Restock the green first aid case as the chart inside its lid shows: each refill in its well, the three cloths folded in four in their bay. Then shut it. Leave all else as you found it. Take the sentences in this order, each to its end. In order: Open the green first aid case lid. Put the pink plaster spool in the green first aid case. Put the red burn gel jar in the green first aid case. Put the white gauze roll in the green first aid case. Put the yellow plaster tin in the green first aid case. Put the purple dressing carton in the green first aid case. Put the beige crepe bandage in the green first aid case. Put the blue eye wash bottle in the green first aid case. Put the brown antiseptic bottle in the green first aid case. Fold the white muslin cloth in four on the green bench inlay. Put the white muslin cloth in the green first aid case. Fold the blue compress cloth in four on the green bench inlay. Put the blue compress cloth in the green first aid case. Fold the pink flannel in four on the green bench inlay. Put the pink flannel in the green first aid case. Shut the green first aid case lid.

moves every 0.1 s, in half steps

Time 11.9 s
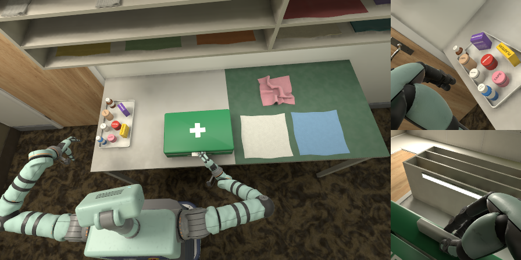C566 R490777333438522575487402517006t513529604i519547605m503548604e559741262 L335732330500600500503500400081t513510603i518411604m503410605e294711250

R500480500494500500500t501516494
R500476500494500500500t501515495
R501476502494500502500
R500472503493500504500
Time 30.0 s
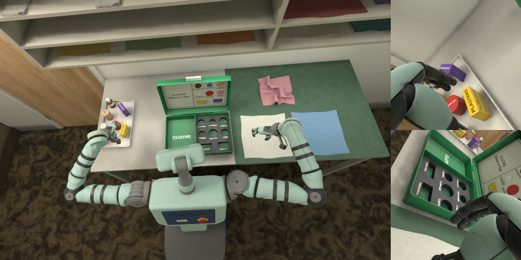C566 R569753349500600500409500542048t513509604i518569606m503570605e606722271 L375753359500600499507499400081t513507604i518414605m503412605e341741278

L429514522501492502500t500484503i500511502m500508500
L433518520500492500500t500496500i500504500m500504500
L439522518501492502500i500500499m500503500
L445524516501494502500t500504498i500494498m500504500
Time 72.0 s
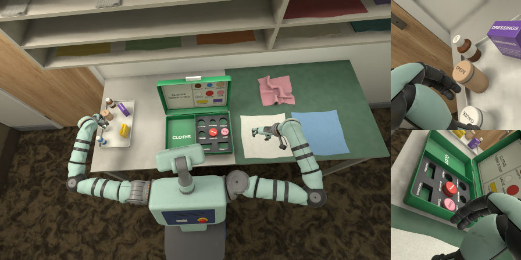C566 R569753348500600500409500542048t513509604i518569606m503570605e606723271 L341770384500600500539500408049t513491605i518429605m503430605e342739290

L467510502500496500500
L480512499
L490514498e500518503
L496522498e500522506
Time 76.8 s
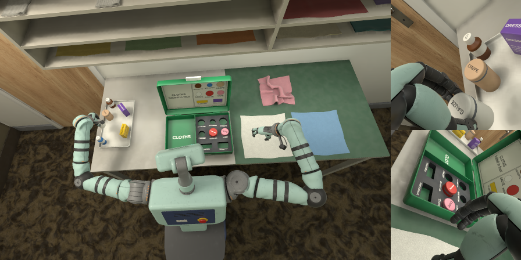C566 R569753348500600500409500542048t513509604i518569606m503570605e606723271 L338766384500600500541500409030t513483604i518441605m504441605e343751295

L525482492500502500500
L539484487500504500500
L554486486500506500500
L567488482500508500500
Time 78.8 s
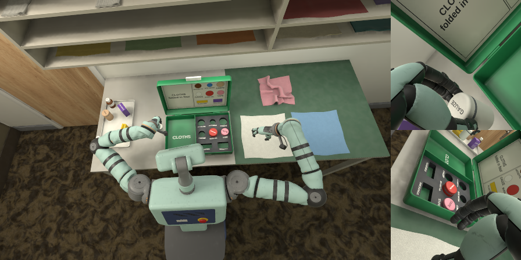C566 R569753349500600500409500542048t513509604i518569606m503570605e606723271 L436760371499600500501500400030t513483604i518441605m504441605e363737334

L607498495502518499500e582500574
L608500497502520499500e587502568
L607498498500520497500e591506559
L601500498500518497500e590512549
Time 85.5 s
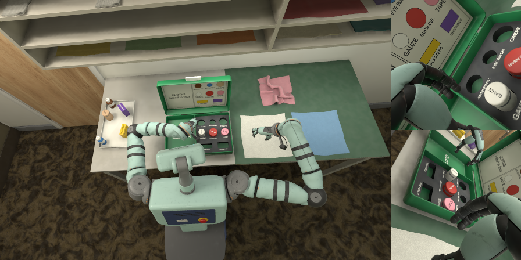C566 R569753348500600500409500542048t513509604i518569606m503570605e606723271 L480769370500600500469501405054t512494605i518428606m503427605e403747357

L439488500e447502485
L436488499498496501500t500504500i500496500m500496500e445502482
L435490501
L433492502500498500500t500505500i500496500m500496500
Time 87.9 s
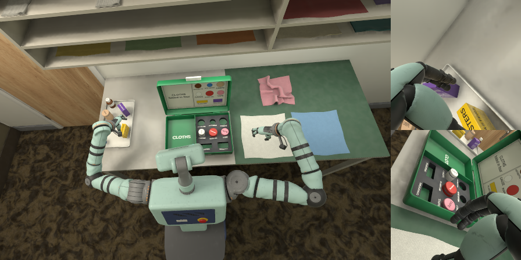C566 R569753348500600500409500542048t513509604i518569606m503570605e606723271 L373770378501600500488500401081t513510603i518411604m504410605e347767299

L464516502
L482518500
L493524498
L496530498
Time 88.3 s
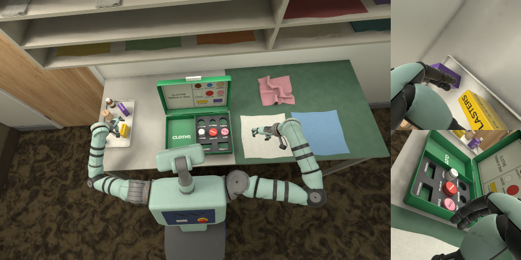C566 R569753348500600500409500542048t513509604i518569606m503570605e606723271 L369775378500600500489500401081t513510603i518411604m504410605e348772297

L499534498
L499532498e514534498
L500526497
L500516497
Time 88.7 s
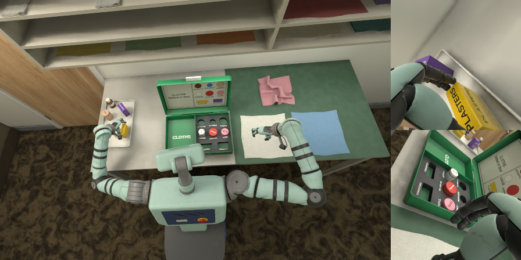C566 R569753348500600500409500542048t513509604i518569606m503570605e606723271 L369782378500600500489500401081t513510603i518411604m504410605e351778296

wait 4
L502498499
hold
hold
L502496499
hold
hold
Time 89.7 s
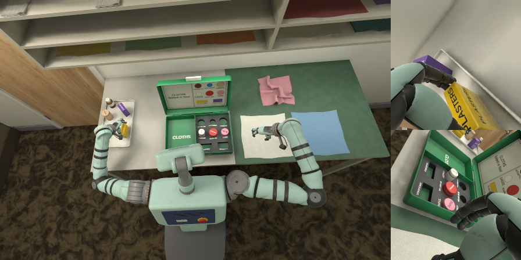C566 R569753348500600500409500542048t513509604i518569606m503570605e606723271 L369783378500600500489500401081t513510603i518411604m504410605e351779296

Lt500492501i499503501m500503500
Lt500490501i499505501m500505500
Lt500491501m500505500
Lt500493500i500505500m500505500
Lt500499500m500505500
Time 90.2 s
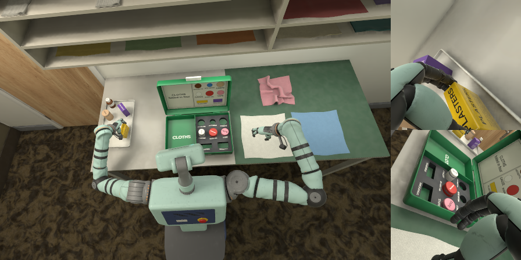C566 R569753348500600500409500542048t513509604i518569606m503570605e606723271 L369783378500600500489500401073t513501604i517416605m504416605e351779296

Li501500500m500505500
Lt500495501i500503501m500501500
Lt500488500i500506501m500501500
Lt500482500i499510501m500503500
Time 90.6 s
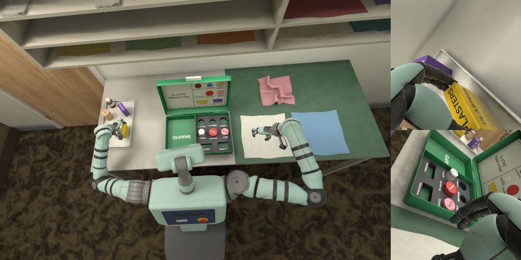C566 R569753348500600500409500542048t513509604i518569606m503570605e606723271 L369783378500600500489500401071t513500604i518417605m504417605e351779296

Lt500483500m500505500
Li500511501m500506500
hold
Lt501484500
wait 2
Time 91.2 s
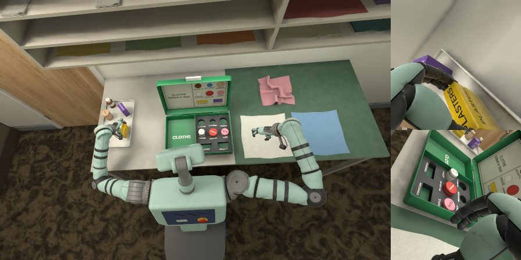C566 R569753348500600500409500542048t513509604i518569606m503570605e606723271 L369783378500600500489500401069t513499604i518418605m504417605e351779296

L500484497
L500466497
L500450497
L502440496e487458516
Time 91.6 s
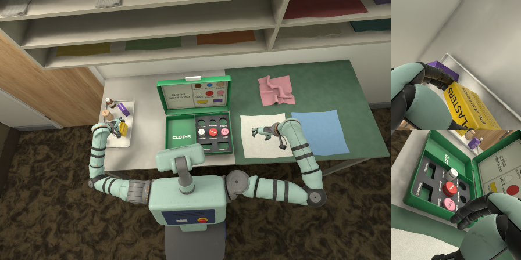C566 R569753348500600500409500542048t513509604i518569606m503570605e606723271 L369775378500600500489500401069t513499604i518418605m504417605e349773297

L503442497
L503448497
L503460495
L508470493500502500500
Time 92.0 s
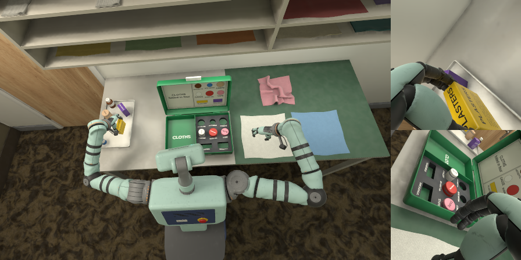C566 R569753348500600500409500542048t513509604i518569606m503570605e606723271 L370765377500600500489500401069t513499604i518418605m504417605e346764298

L519476492502506499500
L531480487502512499500
L547484481500518500500e501492510
L560484478500522500500e502492511
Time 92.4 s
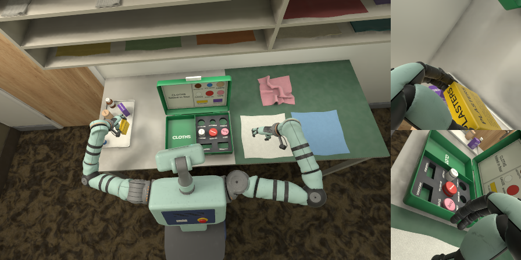C566 R569753348500600500409500542048t513509604i518569606m503570605e606723271 L379762375499600500478500402069t513499604i518418605m504417605e346761299

L570484474499528498500e502490514
L577486470499532498500e503488519
L585490470500532500500e504490523
L589490471502532499500e508490530
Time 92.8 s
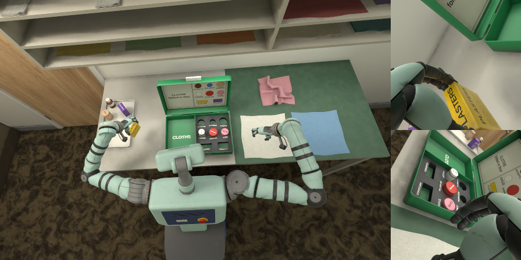C566 R569753348500600500409500542048t513509604i518569606m503570605e606723271 L396759369499600500456500410069t513499604i518418605m504417605e346758303

L587492473500534497500e512492535
L584494472499534498500e514492541
L584494475499530498500e518494548
L582496479500528497500e523498554
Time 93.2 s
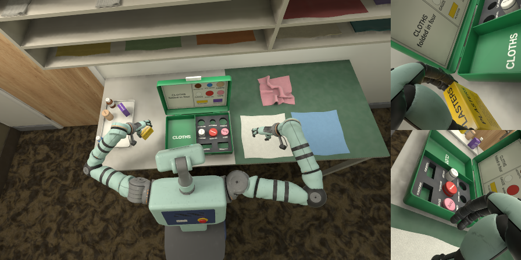C566 R569753348500600500409500542048t513509604i518569606m503570605e606723271 L415759363499600500436500423069t513499604i518418605m504417605e349756311

L585496480500530497500e530502559
L591498480500530497500e539504570
L598496479500532497500e551504578
L604498479500534497500e563506583
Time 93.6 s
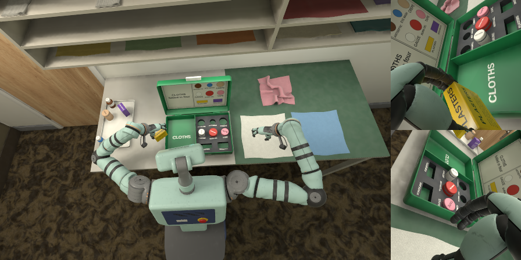C566 R569753349500600500409500542048t513509604i518569606m503570605e606723271 L436759359499600500420500440069t513499604i518418605m504417605e357755326

L606498480500534497500e575506584
L609498480500534497500e584510583
L608498481502534499500e594510575
L605498481502534499500e597512564
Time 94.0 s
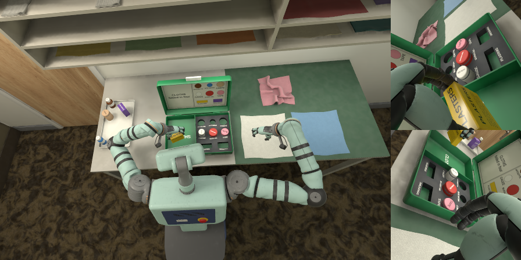C566 R569753349500600500409500542048t513509604i518569606m503570605e606723271 L460759356499600500407499463069t513499604i518418605m504417605e375755344

L602500481500532497500e599512554
L598500482500530497500e596514544
L590500486500526497500e592514534
L583502486500524497500e586514524
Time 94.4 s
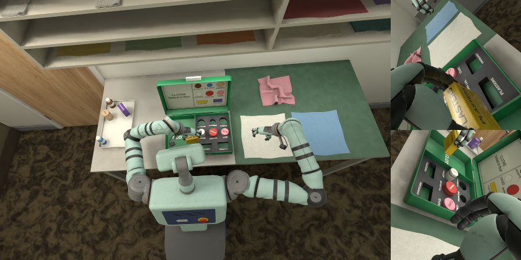C566 R569753349500600500409500542048t513509604i518569606m503570605e606723271 L481760352499600500401499484069t513499604i518418605m504417605e396757354

L573502487500520497500e575514517
L562502489500518497500e563512509
L546502492502514499500e549512505
L532504494502508499500
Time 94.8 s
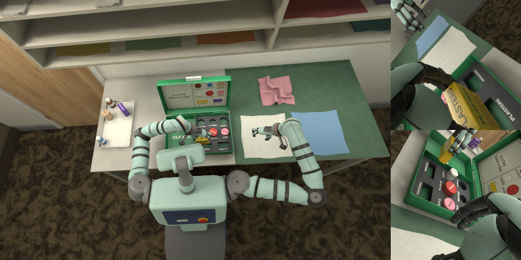C566 R569753348500600500409500542048t513509604i518569606m503570605e606723271 L493761351499600500400499496069t513499604i518418605m504417605e410758357

L520512496
L511522498
L506540498
L503550497
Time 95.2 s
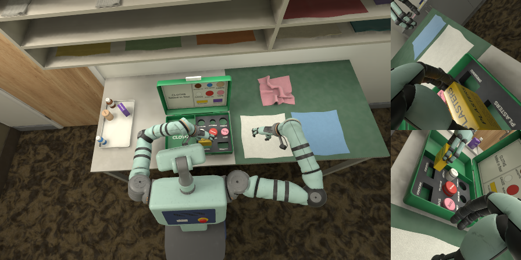C566 R569753348500600500409500542048t513509604i518569606m503570605e606723271 L496769351500600500400500496069t513499604i518418605m504417605e412763356

L503544497e503550482
L500532497
L497516497
hold
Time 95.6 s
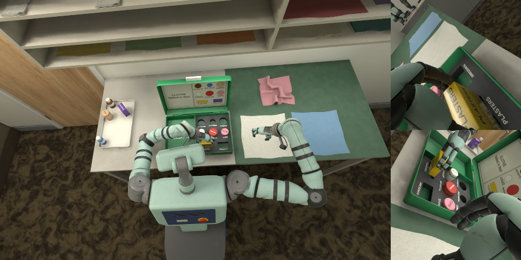C566 R569753348500600500409500542048t513509604i518569606m503570605e606723271 L496775350500600500400500496069t513499604i518418605m504417605e412771353

L499496498
hold
hold
Le482474510
Le465442517
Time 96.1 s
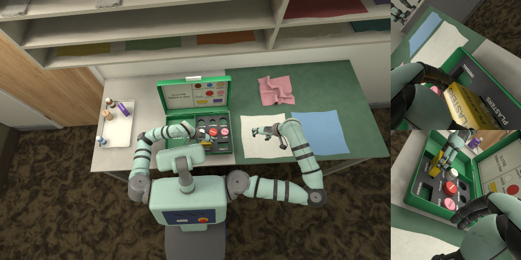C566 R569753348500600500409500542048t513509604i518569606m503570605e606723271 L496775350500600500400500496069t513499604i518418605m504417605e411768354

Le462428517
Le466424513
Le472430508
Le484458503
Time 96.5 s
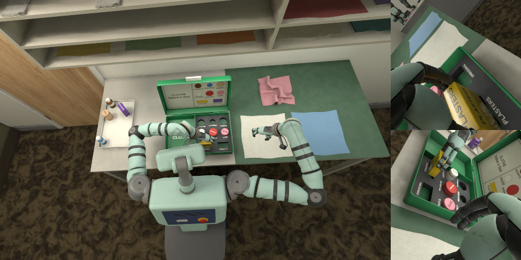C566 R569753348500600500409500542048t513509604i518569606m503570605e606723271 L496775351500600500400500496069t513499604i518418605m504417605e404752357

hold
hold
hold
L499498498
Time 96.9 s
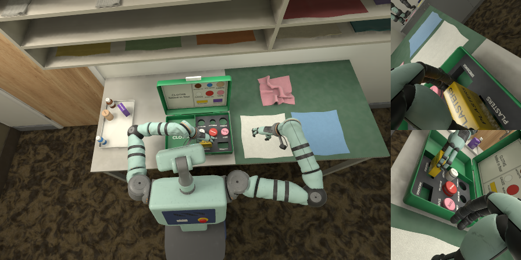C566 R569753349500600500409500542048t513509604i518569606m503570605e606723271 L496775351500600500400500496069t513499604i518418605m504417605e403750357

L499500498
L497504497
L497506497
L499508498
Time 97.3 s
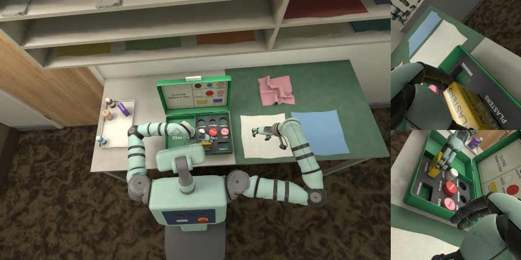C566 R569753348500600500409500542048t513509604i518569606m503570605e606723271 L496777351500600500400500496069t513499604i518418605m504417605e403751357

L499508498
L499510498
L497512497
L497514497
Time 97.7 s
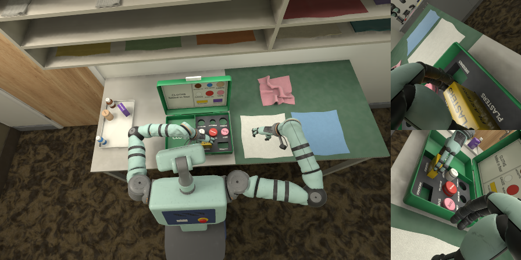C566 R569753348500600500409500542048t513509604i518569606m503570605e606723271 L496780351500600500400500496069t513499604i518418605m504417605e402754356

L499514498
L499512498
L499508498
L497502497
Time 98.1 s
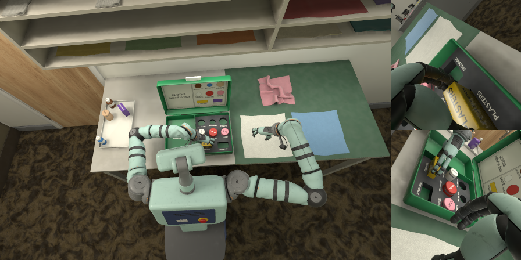C566 R569753348500600500409500542048t513509604i518569606m503570605e606723271 L496783351500600500400500496069t513499604i518418605m504417605e402756356

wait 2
L499500498t501488500i499508501m500505500
Lt500496500i500503500m500502500
Lt500501500i500499500m500499500
Lt500501500i500499500m500498500
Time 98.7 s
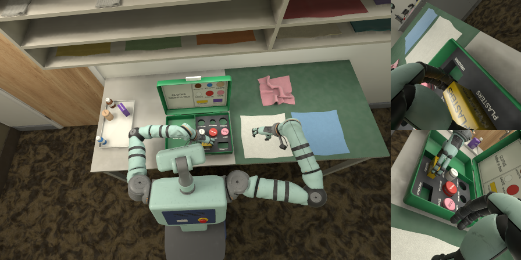C566 R569753348500600500409500542048t513509604i518569606m503570605e606723271 L496783351500600500400500496072t513501604i518416604m504416605e402756356

Lt500502500i500498500m500498500
Lt500502500i500498500m500498500
Lt500506500i500495500m500495500
Lt500506500i500498500m500497500
Li500501501m500500501
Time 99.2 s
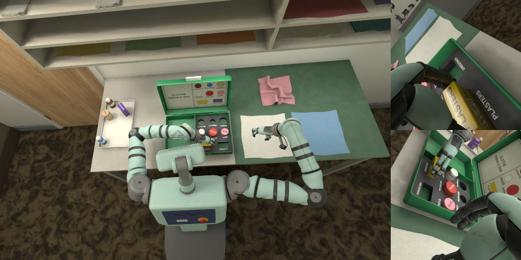C566 R569753348500600500409500542048t513509604i518569606m503570605e606723271 L496783351500600500400500496081t512507604i518411604m504412605e402756356

Lm500502500
L499496498
L499490498t500499500m500501500
L497482497
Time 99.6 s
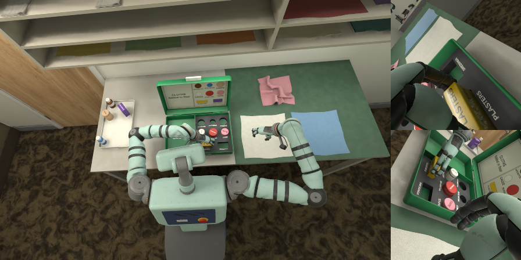C566 R569753348500600500409500542048t513509604i518569606m503570605e606723271 L496782351500600500400500496081t512508604i518413605m504414605e402756356

L497470497
L499464498
L499476498
hold
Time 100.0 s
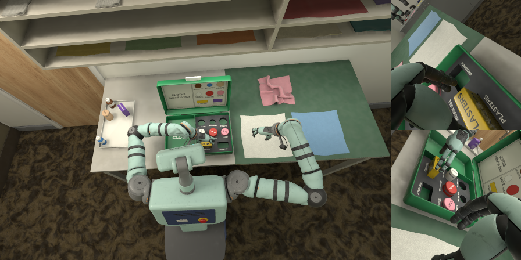C566 R569753348500600500409500542048t513509604i518569606m503570605e606723271 L496777351500600500400500496081t513507604i518414605m504414605e403751357

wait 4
L497496497
hold
hold
hold
L488480495
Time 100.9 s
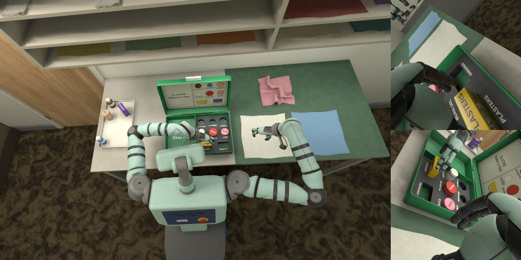C566 R569753348500600500409500542048t513509604i518569606m503570605e606723271 L496776350500600500400500496081t513507604i518414605m504414605e402751357

L475464492
L461464494
L451472495500498500500m500501500
L448480497500496500500
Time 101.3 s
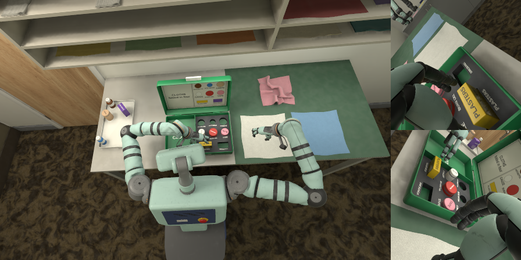C566 R569753348500600500409500542048t513509604i518569606m503570605e606723271 L487770350500600500400500495080t512507604i518414605m504414605e395746355

L446488502500492500500i500501500
L444490503500486500500
L444490506498484501500t500499500
L444490509498480501500
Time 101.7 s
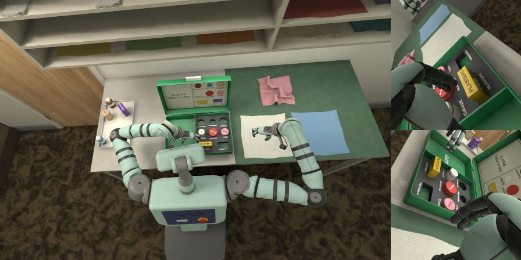C566 R569753348500600500409500542048t513509604i518569606m503570605e606723271 L475768351501600500401501484079t513507604i518415605m504414605e382744350

L443492510500478500500m500501500e450496469
L444492511500474500500
L444494514498472501500i500501500
L442492515500470503500
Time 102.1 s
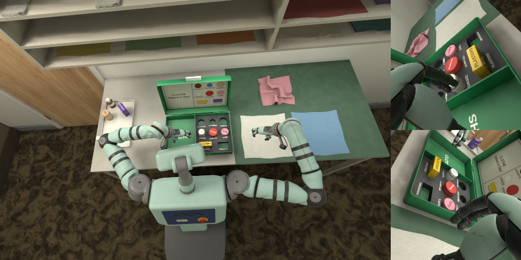C566 R569753349500600500409500542048t513509604i518569606m503570605e606723271 L462767354500600500407500464078t513506604i518416605m504415605e370742342

L442492515501468502500t500499500m500501500
L443494517500466500500
L442496518500464500500
L442494521500464500500
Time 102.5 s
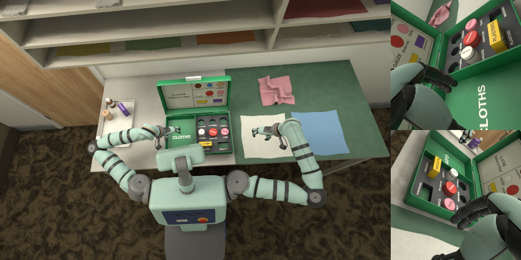C566 R569753348500600500409500542048t513509604i518569606m503570605e606723271 L449766359501600500420501441076t513505604i518416605m504416605e360737332

L442494521500464500500i500501500m500501500
L442496521500462503500
L443496523500462503500t500499500
L443494523500462500500
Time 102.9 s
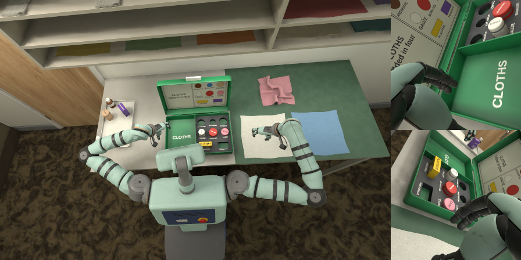C566 R569753348500600500409500542048t513509604i518569606m503570605e606723271 L437766364500600500440500420075t513505604i518417605m504417605e354733322

L441496524500462500500
L441496524501464502500
L443496525501466502500i500501500m500501500
L443498525501466502500
